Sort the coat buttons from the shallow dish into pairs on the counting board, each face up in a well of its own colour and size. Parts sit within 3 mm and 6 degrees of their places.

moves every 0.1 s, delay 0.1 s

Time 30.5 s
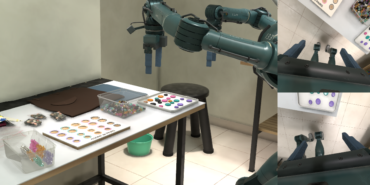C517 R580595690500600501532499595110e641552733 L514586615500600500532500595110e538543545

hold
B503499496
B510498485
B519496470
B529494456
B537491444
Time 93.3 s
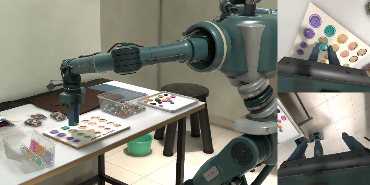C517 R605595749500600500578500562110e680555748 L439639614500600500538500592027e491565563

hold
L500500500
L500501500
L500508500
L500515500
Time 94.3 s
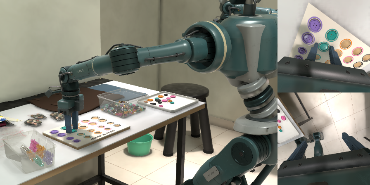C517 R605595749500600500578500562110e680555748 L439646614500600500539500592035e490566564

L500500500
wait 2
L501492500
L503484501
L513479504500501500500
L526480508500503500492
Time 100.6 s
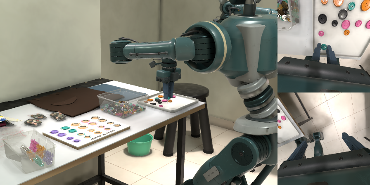C517 R605595749500600500578500562110e680555748 L532636686500600500573500569019e482573629

L475501449499495500500
L472501450499496500500e491491439
L469500452499496500500e496490435
L467500454500495500500
L466500456500495500500
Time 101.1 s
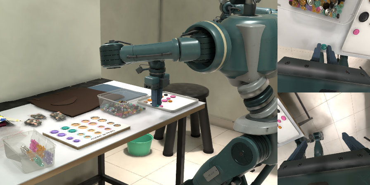C517 R605595749500600500578500562110e680555748 L517636659500600500567499575019e479570595

L465500456500496501500
L464500456500496501500
L464500457499496500500
L461500460499495500500
L458500464500495500500
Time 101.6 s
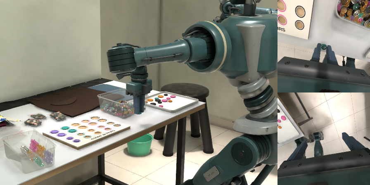C517 R605595749500600500578500562110e680555748 L497636636500600500561500580019e490566564

L454500467500495500500
L452500469500496501500
L451500471500496501500
L450500472500496500500
L450501472500495500500
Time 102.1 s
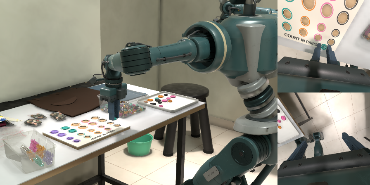C517 R605595749500600500578500562110e680555748 L472636620501600500554499584019e499563552

L451502473499495501500
L455504475499496501500
L460506478500496501500
L469506483500496501500
L480505489
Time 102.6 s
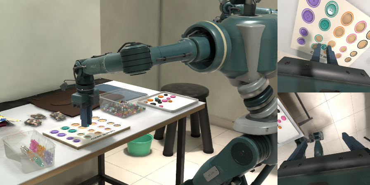C517 R605595749500600500578500562110e680555748 L450639607500600500547500588019e498563553

L490502495
hold
L500500500
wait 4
L501500500
hold
hold
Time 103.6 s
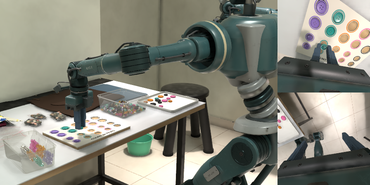C517 R605595749500600500578500562110e680555748 L448639606500600500547500589019e498563554

hold
L499508500
L499515500
L500516500
L500511500500499500510
L500506500500499500508
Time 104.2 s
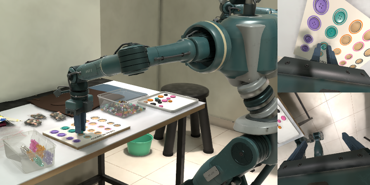C517 R605595749500600500578500562110e680555748 L448645606500600500546500589019e496564555

hold
hold
L500500500
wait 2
L500492500
L503483502500501500500
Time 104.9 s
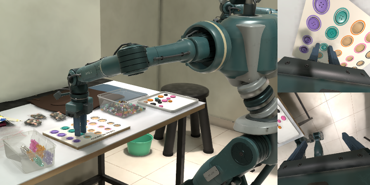C517 R605595749500600500578500562110e680555748 L448645606500600500546500589027e496564555

L513478507500504500500
L526480514500507500500
L538487522500510500500
L546495526500511500500
L550499527500512499500
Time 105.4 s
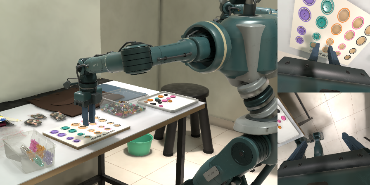C517 R605595749500600500578500562110e680555748 L460636613499600500556501583027e499562552

L550500528500512499500
L550500528500513499500
L550500529500513500500
L549500530500512500500
L547501532500512499500
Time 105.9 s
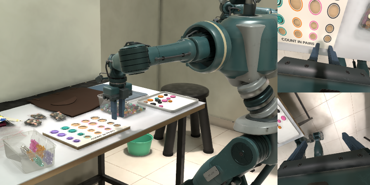C517 R605595749500600500578500562110e680555748 L487636628499600500573501568027e495564557

L544501536500512499500
L540500539500512500500e473511546
L538500542500512500500e474512555
L535499544500513500500e477512560
L535500544500513499500
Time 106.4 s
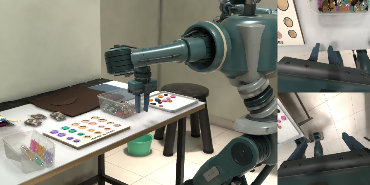C517 R605595749500600500578500562110e680555748 L510636651499600500588501548027e482571583

L534500545500512499500
L533500546500512500500
L531500547500512500500
L524500551501512500500e506504561
L515500554501513499500
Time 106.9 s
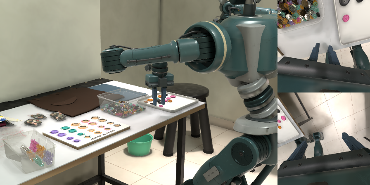C517 R605595749500600500578500562110e679555748 L526637673500600499596501530027e480576618

L505500556501513500500
L498500556500512500500
L493502556501512500500
L491505556501512500500
L491507552501512500500
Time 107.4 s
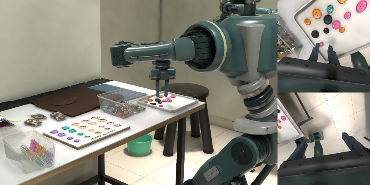C517 R605595749500600500578500562110e680555748 L526637703500600499600500507027e488577642

L492508546501512500500
L493507535501510500500
L495505523501507500500e511498516
L497502512501504500500
hold
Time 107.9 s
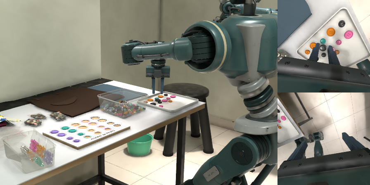C517 R605595749500600500578500562110e680555748 L523641722500600500599500489027e496577653

L499500500
hold
hold
hold
L500509500
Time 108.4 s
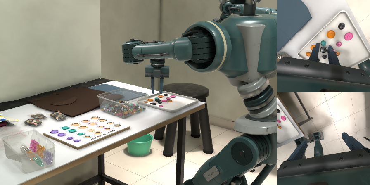C517 R605595749500600500578500562110e680555748 L523641722500600500599500489027e496577653

L499517500
L499517500
L500512500
hold
L500502500
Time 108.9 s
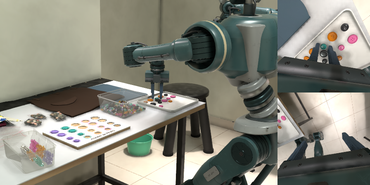C517 R605595749500600500578500562110e680555748 L523647722500600500599500489027e497581653

hold
L500500500500500500496
hold
L500500500500500500496
hold
L500500500500500500496
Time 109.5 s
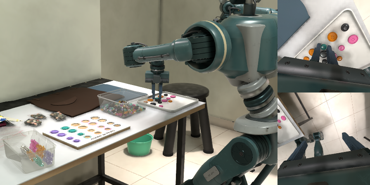C517 R605595749500600500578500562110e680555748 L523647722500600500599500489019e497581653

hold
L500500500500500500496
L500500500500500500505
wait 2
L500492500
L500483497
L502477485500497500500
L505477471500493500500
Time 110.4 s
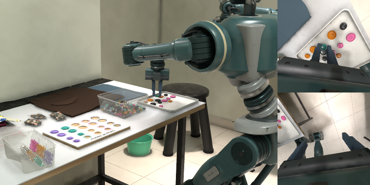C517 R605595749500600500578500562110e680555748 L523641720500600500600500491019e494578651

L506483458499490500500
L507491449499488500500e479495466
L509498445499487500500e480497463
L508500444499488499500
L505501443499488499500
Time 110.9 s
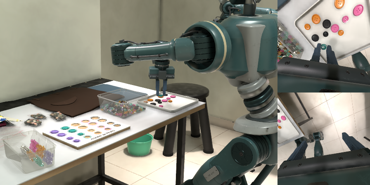C517 R605595749500600500578500562110e680555748 L527636694500600500599500511019e484576633

L500501443499487500500
L491501445499487500500
L483501447499488499500
L475501450500488499500
L469500453500487500500
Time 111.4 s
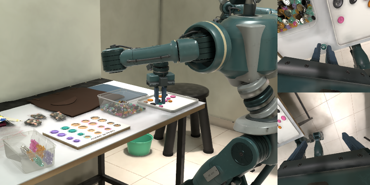C517 R605595749500600500578500562110e680555748 L521636666500600501594500534019e479575603

L466500455499487500500
L466501455499488500500
L465501456500488500500
L465500457500488501500
L463500458499488501500
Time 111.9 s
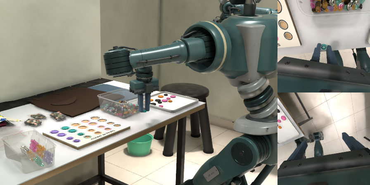C517 R605595749500600500578500562110e680555748 L503637642500600500584500554019e487569569

L460500460499488500500
L458500462500487500500
L457500463500487500500
L457500464500488500500
L457500465500488500500e516495482
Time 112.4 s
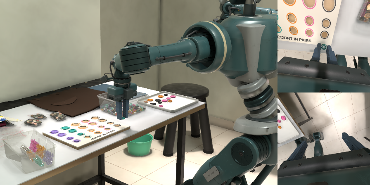C517 R605595749500600500578500562110e680555748 L479636619501600500568500573019e500562551

L456501465500488501500e513498487
L456502466500488501500e509499491
L460504468500488500500
L464507472500488500500
L473507479499490501500
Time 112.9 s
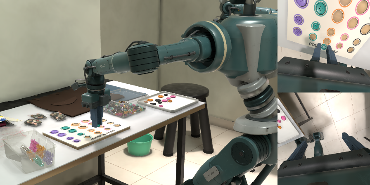C517 R605595749500600500578500562110e680555748 L459638604501600501552499585019e504561547

L482505486499493501500
L491502493
L497500498500499500500
hold
hold
L500508500
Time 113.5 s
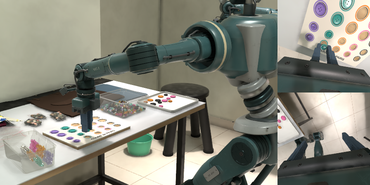C517 R605595749500600500578500562110e680555748 L455639600500600500546500589019e503561548

L500515500
L500516500
L500511500500500500510
L500506500500500500508
hold
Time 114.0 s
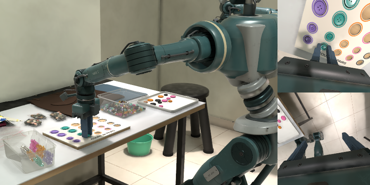C517 R605595749500600500578500562110e680555748 L454645600500600500546500589026e502561549

hold
hold
hold
L501492501
L503484502
L511479509
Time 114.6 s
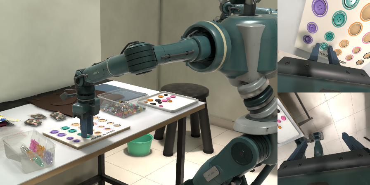C517 R605595749500600500578500562110e680555748 L455642600500600500546500589027e503561549

L522479517500501500504
L532486526500502500500
L539495532500502500500
L543500534500502500500
L544500535500503500500
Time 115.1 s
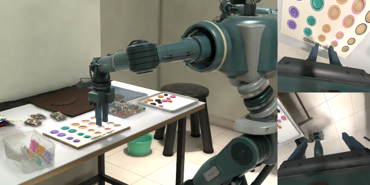C517 R605595749500600500578500562110e680555748 L472637614499600500549501587031e502561549

L543500535500503499500
L543500535500502499500
L542500535500502499500
L541500536500502500500
L539501538500502500500
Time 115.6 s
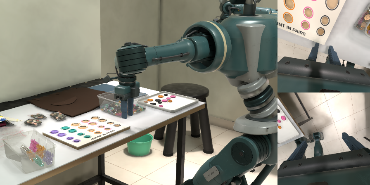C517 R605595749500600500578500562110e680555748 L494636633499600499553501585031e493565560

L538501539500502499500e473511545
L536500541500503499500e475512554
L534499543e478513559
L534501543500502500500e483514563
L533500543501502500500e489511563
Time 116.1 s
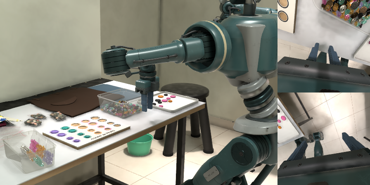C517 R605595749500600500578500562110e680555748 L513637655499600499556501583031e480572589

L532500544501503500500
L530500545
L525500548500502499500
L520500551500503499500
L511500553
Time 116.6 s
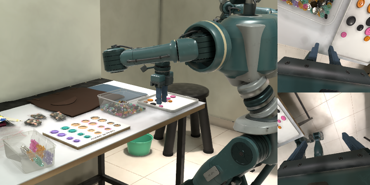C517 R605595749500600500578500562110e680555748 L528637683500600499560501580031e481578622

L505500555501502500500e514499547
L501500555501502500500e516498543
L499500555501503500500e518498540
L498502555501503500500e521499539
L498505554
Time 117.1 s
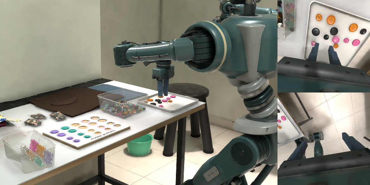C517 R605595749500600500578500562110e680555748 L529637709500600499563500578031e491577645

L498508550501502500500
L498508545501503500500
L498507534
L498505523
L498503512501501501500
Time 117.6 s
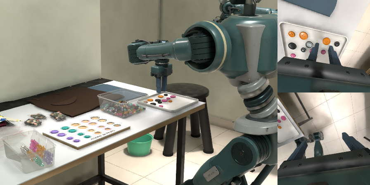C517 R605595749500600500578500562110e680555748 L528641730500600499565500576031e503579660

hold
hold
hold
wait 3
L499500500
hold
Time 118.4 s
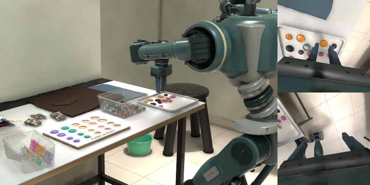C517 R605595749500600500578500562110e680555748 L528641731500600500566500575031e503579660

hold
hold
L500508500
L501515500
L501516500
L500512500
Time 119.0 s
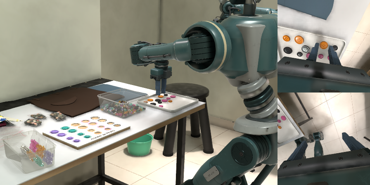C517 R605595749500600500578500562110e680555748 L528646731500600500566500575031e504581660

L500506500
hold
hold
L500500500500500500496
hold
L500500500500500500496
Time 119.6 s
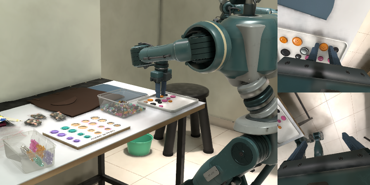C517 R605595749500600500578500562110e680555748 L528647731500600500566500575028e504582660

L500500500500500500496
hold
L500500500500500500496
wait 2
L500492500
L500484497
L500477485e486486491
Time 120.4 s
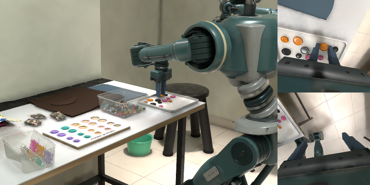C517 R605595749500600500578500562110e680555748 L528644730500600500566500575027e503581660

L500477472500499500500
L501483458
L501492448499498499500
L501498444
L501500443499498500500
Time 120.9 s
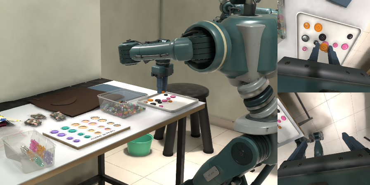C517 R605595749500600500578500562110e680555748 L528637708500600501564500577027e490578644

L501500443499498500500
L500501443e482499457
L496501444499499499500e485496456
L491501445499498500500
L483501447499498500500
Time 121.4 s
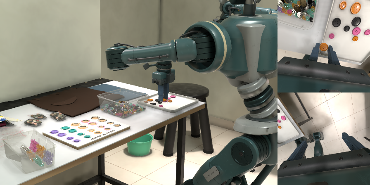C517 R605595749500600500578500562110e680555748 L527637679500600501562500578027e481577620

L476501449499498500500
L471500452
L468500455500499500500
L466500456500498500500
L465500456
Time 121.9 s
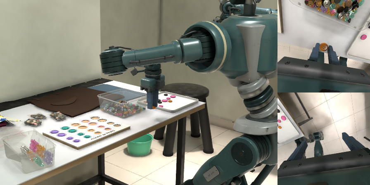C517 R605595749500600500578500562110e680555748 L510637651500600500559500581027e481572585

L464500457
L463500459500498500500
L459500465
L454500471499498500500
L449500481
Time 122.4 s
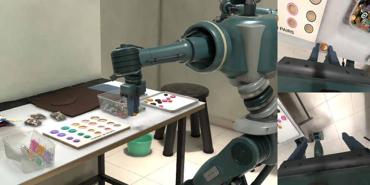C517 R605595749500600500578500562110e680555748 L491637633500600500557500582027e492565560

L445500490500499501500
L444500496500498501500
L444500499
L444500501500499501500
L444501501500498501500
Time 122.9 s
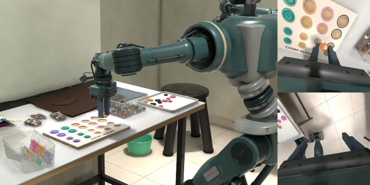C517 R605595749500600500578500562110e680555748 L461637630500600500555500583027e490566563

L448504501e487502520
L454506501500499501500
L465505501500499501500
L477505500
L489503500
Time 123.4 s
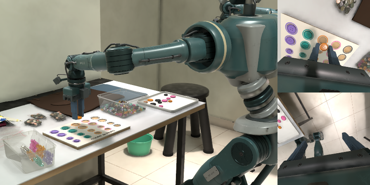C517 R605595749500600500578500562110e680555748 L440639630500600500553500585027e485568573

hold
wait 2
L500500500
hold
L500504500
L500512500
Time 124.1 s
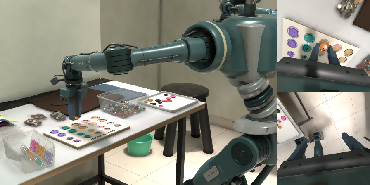C517 R605595749500600500578500562110e680555748 L439640630500600500553500585027e485568573

L500516500
L500514500
L500509501500499500510
L500504501500500500508
hold
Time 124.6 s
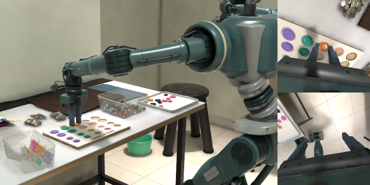C517 R605595749500600500578500562110e680555748 L439646631500600500553500585035e484570575

hold
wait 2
L501492500
L503484499500499500500
L515479500500498500500
L529479500500497500500
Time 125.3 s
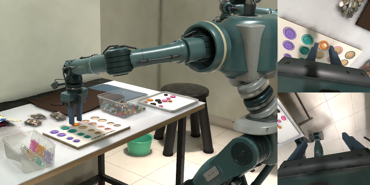C517 R605595749500600500578500562110e680555748 L440641630500600500552500585035e486568572

L542486499500496500500
L551495499500496500500
L556500499500495499500
L556500500500495499500
L556501501500495499500
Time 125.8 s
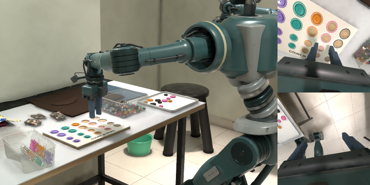C517 R605595749500600500578500562110e680555748 L468636630499600500545500589035e492565561

L557501502500495499500
L556501507500495499500
L553501513500495499500
L548500523500495499500
L544500532500495499500e478510538
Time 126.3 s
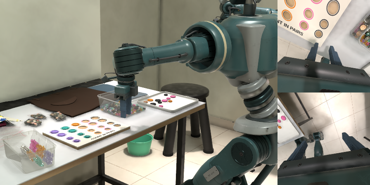C517 R605595749500600500578500562110e680555748 L494637635500600500537500593035e491566563

L540500539499495500500e473510550
L536500542500495500500e476511557
L535500543500495499500e481514560
L534500544500495499500
L533500545500495500500
